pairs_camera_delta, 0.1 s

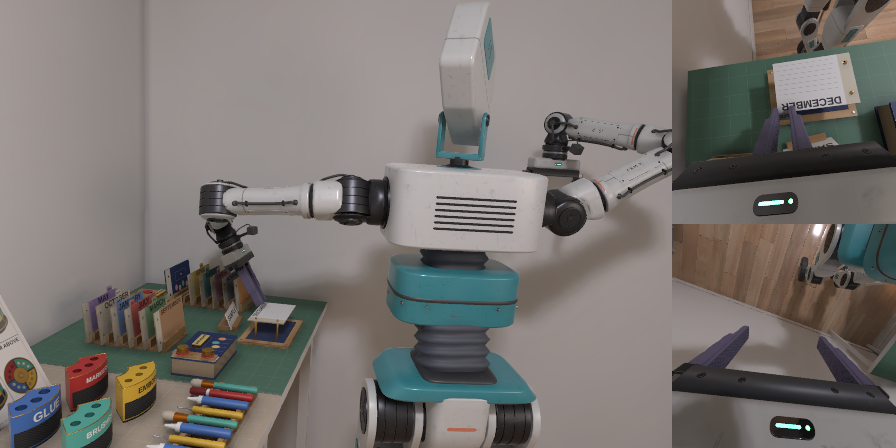R 588 -17 1376, -6 98 17, -100 -5 -8, 128. L -225 224 1456, 44 89 9, -13 16 -98, 18. Base. Camera 561, 6 -98 -17

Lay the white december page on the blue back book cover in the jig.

R: position x=+0 y=+0 z=+0 | L: position x=+0 y=+3 z=+1 rotation rx=+0.0 ry=+0.0 rz=+0.1 grip=-18
